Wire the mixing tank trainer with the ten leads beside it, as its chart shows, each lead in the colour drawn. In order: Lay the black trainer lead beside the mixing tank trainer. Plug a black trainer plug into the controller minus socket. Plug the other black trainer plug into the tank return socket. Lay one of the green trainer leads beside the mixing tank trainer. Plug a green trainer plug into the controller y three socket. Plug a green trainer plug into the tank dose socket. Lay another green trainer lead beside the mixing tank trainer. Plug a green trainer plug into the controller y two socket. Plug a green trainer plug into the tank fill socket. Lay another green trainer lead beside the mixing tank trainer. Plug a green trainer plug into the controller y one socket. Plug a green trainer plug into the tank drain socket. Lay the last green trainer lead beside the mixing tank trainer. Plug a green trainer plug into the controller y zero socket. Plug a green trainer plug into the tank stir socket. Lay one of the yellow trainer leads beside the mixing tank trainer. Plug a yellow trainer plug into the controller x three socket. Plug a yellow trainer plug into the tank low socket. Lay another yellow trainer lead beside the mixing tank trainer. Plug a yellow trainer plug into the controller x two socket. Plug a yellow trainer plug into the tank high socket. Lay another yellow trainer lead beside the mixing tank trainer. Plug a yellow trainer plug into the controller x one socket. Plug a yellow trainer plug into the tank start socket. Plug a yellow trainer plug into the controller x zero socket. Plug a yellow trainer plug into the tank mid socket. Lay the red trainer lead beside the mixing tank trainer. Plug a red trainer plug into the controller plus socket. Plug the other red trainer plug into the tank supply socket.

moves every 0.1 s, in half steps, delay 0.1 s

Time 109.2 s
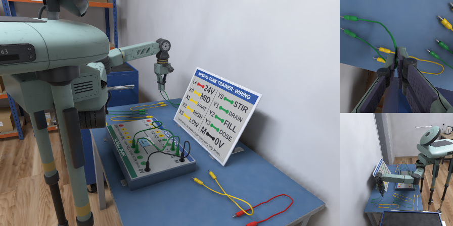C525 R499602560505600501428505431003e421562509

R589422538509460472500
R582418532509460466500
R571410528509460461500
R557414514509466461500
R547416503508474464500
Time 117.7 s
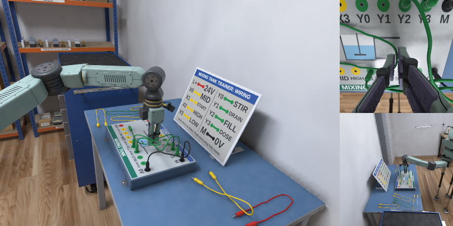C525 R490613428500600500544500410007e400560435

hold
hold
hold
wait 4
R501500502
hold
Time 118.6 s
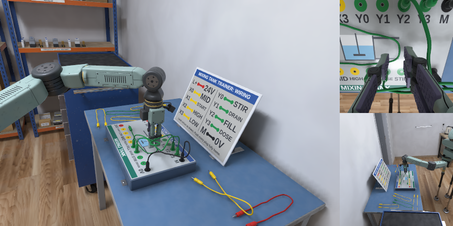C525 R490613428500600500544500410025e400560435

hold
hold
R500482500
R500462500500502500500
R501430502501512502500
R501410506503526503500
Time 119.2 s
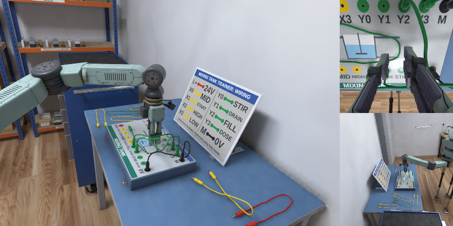C525 R490609428500600500543500410025e401558434

R498414516504546505500
R498438529505562507500
R498466549506570508500
R496490561504570509500
R495506568504570509500
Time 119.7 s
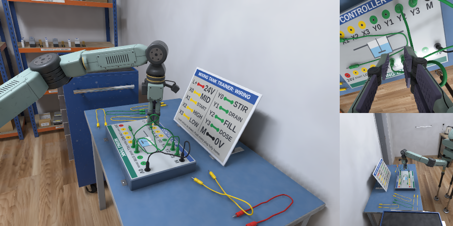C525 R490591434497600504501505400025e404551430

R496516565504568509500
R496520565503570512500
R497524567503570512500
R496524565501568513500
R496526565502570514500
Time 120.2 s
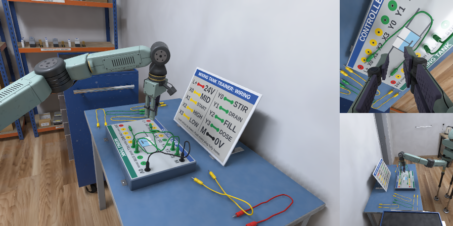C525 R489595452491599510442503419025e407555430

R497526563502570514500
R497530563500568515500
R496538565499560513500
R496544565500550511500
R497544547501530506500
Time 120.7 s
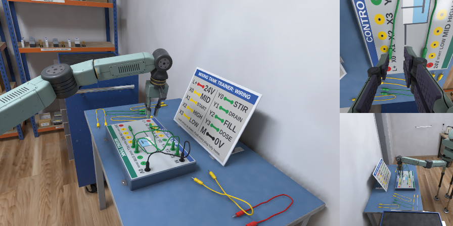C525 R487602467487598516408493462025e412560429

R498538525
R501522508
hold
hold
hold
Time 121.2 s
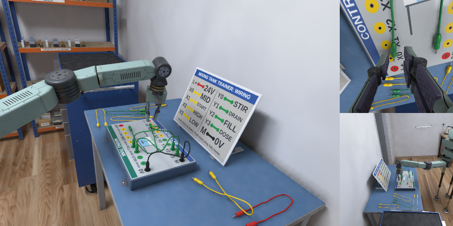C525 R487610476486597518403490479025e413564430

R500512500
R500524500503500501500
R499540498
R501548497504500500500
R500544500
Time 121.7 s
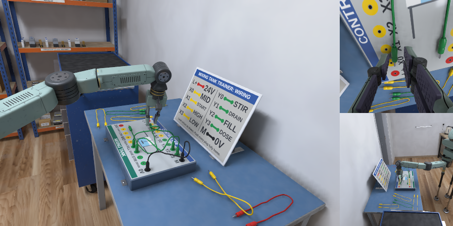C525 R486616475485597520403489479025e412566431

R500530500
R500512500
R502504499500500500475
hold
hold
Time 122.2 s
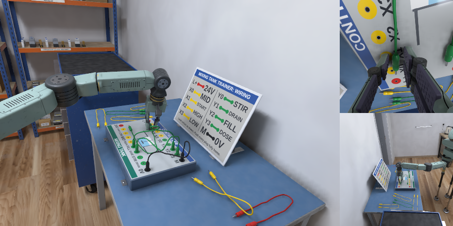C525 R487621475486597521403490479025e411568432

hold
hold
hold
hold
hold
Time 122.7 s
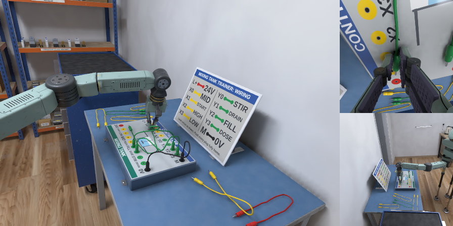C525 R487621475485597521403490479011e411568432

hold
hold
R500500500
R500486500
R500468500498498496500
R499448498492490482500
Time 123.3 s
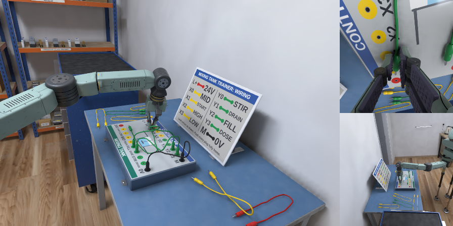C525 R487620475486597521403490479011e411568432

R498440496485480465500
R500446489477474453500
R503460481472470447500
R505474472468468446500
R508484464462470449500
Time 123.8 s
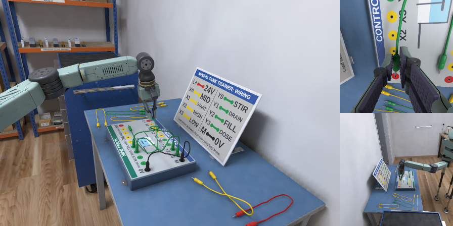C525 R487607472519598505411519458011e395565438

R511492460459470450500
R513496459455472452500
R513498459453474453500
R513500459449476455500
R515504459446478456500
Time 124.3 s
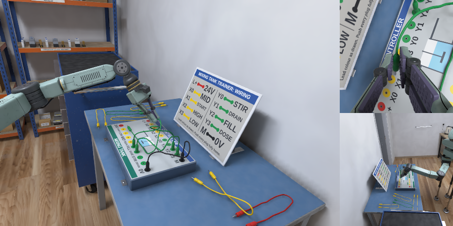C525 R490605462560578482438531428011e373581445

R516506458444482457500
R518508457443486460500
R521512458445490463500
R533524455450492470500
R543532453461496476500
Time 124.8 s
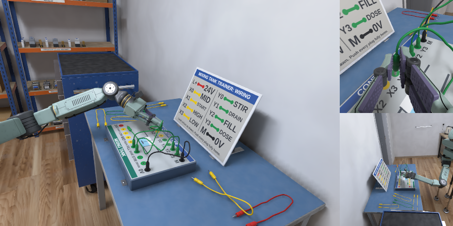C525 R495607451586537464458509410011e363610442

R540532463478498485500
R530526478491500495500
R516514491
R507506495500500500500
R502502499
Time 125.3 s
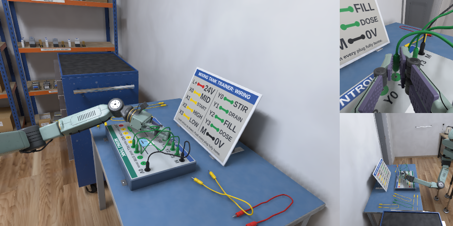C525 R503614445589523460459500409011e368624436

hold
hold
R500502500498500501500
R500506500496500502500
R500508500496500500500
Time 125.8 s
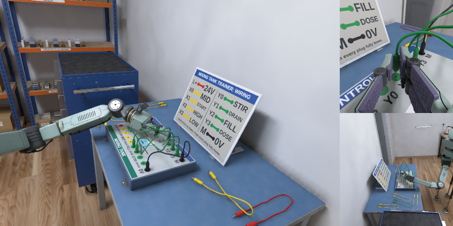C525 R503614444589523460459499409011e368624436

R500510500
R498512501
R498514501
R500510500
hold
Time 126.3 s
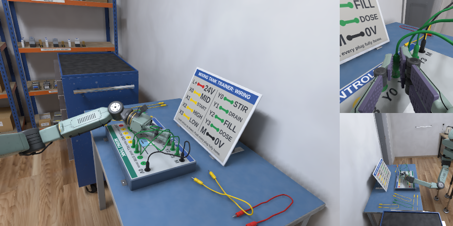C525 R503616444589522460459498409011e368626435

hold
R502518499502500505500
R502528499503500507500
R502530499
R502530499502500505500
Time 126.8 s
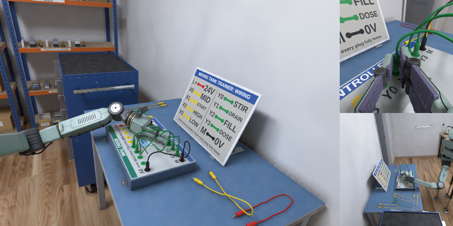C525 R503618444589523460460498409011e368626435

R502528499
hold
hold
R502510499500502504500
R500500500498502501500
R500498500
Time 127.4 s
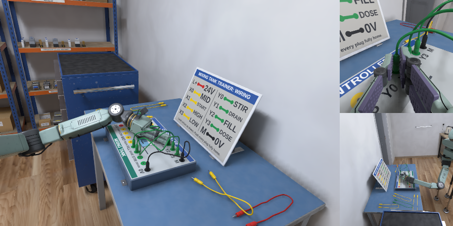C525 R503619444589523460460498409011e368627435

R500498500500500500514
hold
hold
hold
hold
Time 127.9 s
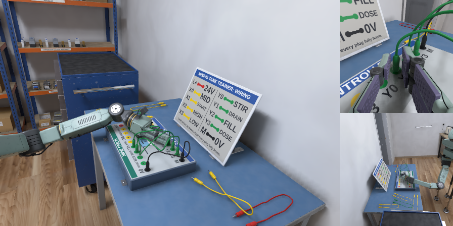C525 R503619445589523460459498409020e368627435

hold
R498500501
R485498506
R472492515501500502500
R454476525510500507500
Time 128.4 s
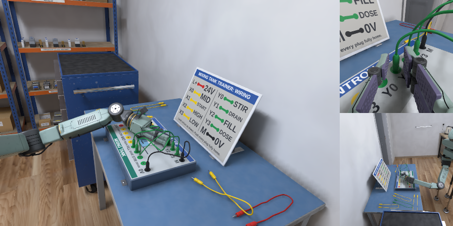C525 R502619445589523460459498409025e367627435

R443460529520500515500
R450450524534502527500
R466450517545506537500
R474456516550510544500
R469464518551510545500
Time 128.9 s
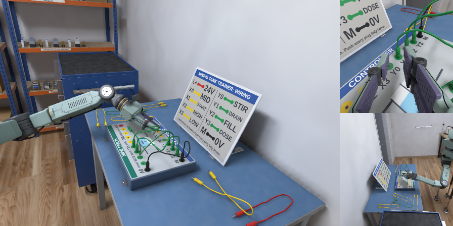C525 R490609451582547466457510410025e359609442

R464474522549512546500
R462482523544514546500
R462490523543518549500
R463496525541520550500
R462498523538520551500
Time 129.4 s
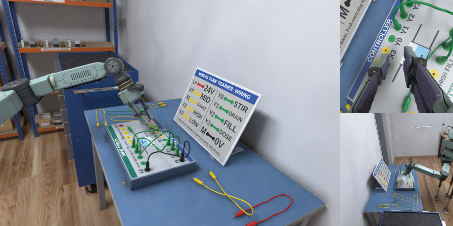C525 R481603456550586487439524424025e366576445

R462502523536520552500
R464506522533522555500
R465510524530522554500
R459516527524520550500
R457524526519516542500
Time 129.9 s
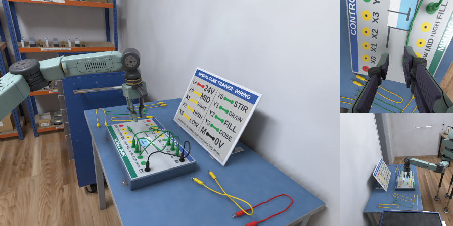C525 R472603462508599509419512442025e381558440

R469532518511510526500
R484534509
R493522505
hold
hold
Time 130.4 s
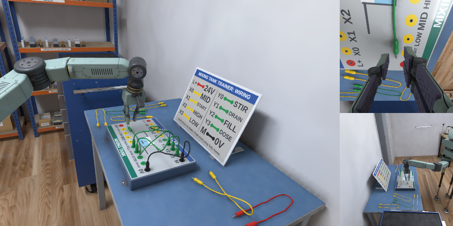C525 R464610466485597520413497451025e384557439

hold
R501514497497498499500
R501526497493498499500
R501542497489496496500
R501550497489496494500
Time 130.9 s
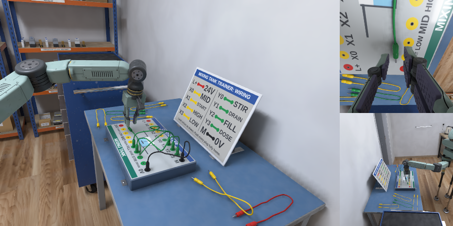C525 R464613466485597518413496450025e384559440

R500546496491498495500
R501532497
R500514500
R498504501500500500475
hold
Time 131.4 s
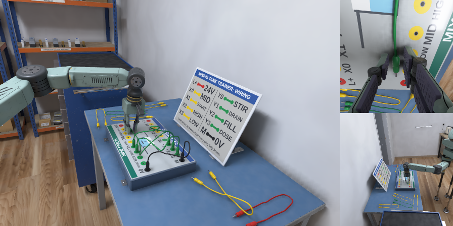C525 R464622466488599512414496449025e383564442

hold
hold
hold
hold
hold
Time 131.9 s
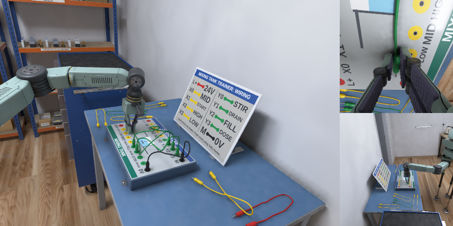C525 R464622466488599512414496449011e382565442

hold
hold
hold
R503500501
R503488501
R500470500501498497500
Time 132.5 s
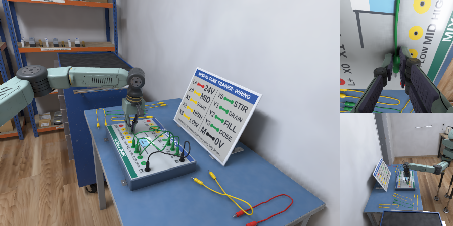C525 R464622466488599512414496449011e382565442

R496440495499494487500
R492420486496488476500
R484426470492480462500
R479442452487474451500e387512511
R473454440483472446500
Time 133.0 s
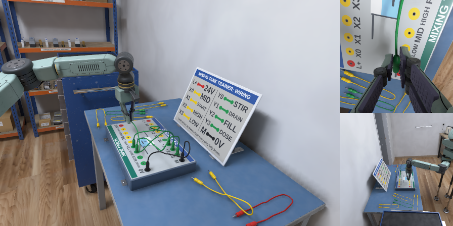C525 R463607462504599510419509442011e372559441

R474462435480472445500
R476468430476474445500
R480472430472476447500
R490482428470478447500
R502492425468478446500
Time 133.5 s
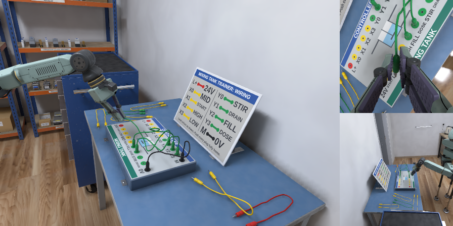C525 R456596443553584500450532419011e340571440

R515506424464480448500
R524514430462484449500
R535524435460486450500
R540532437460488450500
R545538439459492450500
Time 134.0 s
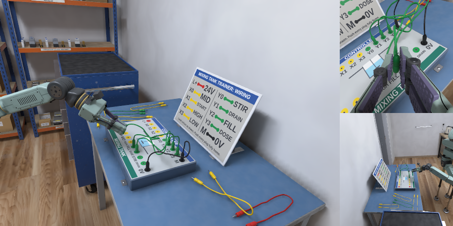C525 R462600425586549490478520405011e325600434

R549540443459494452500
R558546448469498465500e539636446
R564552452481500478500
R552544469
R533530486
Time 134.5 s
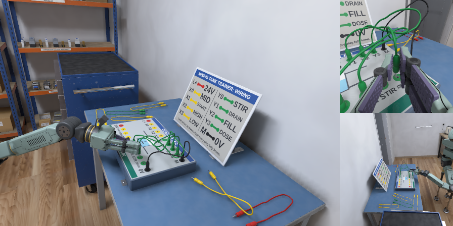C525 R477611412598515484484500401011e333636422

R516516497
hold
hold
hold
hold
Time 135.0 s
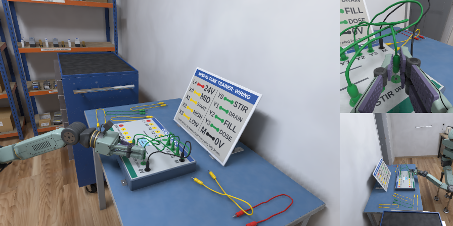C525 R480614411598516484484500401011e337639421

hold
R500502500496500500500
R500504500491500500500
R500506500
R500508500
R500512500
R500514500
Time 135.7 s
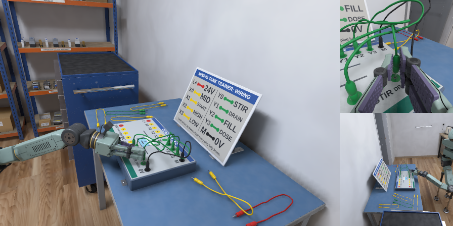C525 R480615411598515484484497401011e336640420

R500510500
hold
hold
R502516499500500504500
R502526499501500506500
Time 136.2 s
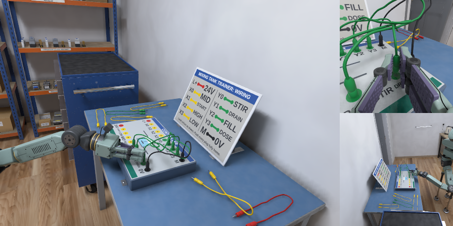C525 R480617411598514484484497401011e336641419

R502528499501500506500
R502530499
hold
hold
R502510499500502504500
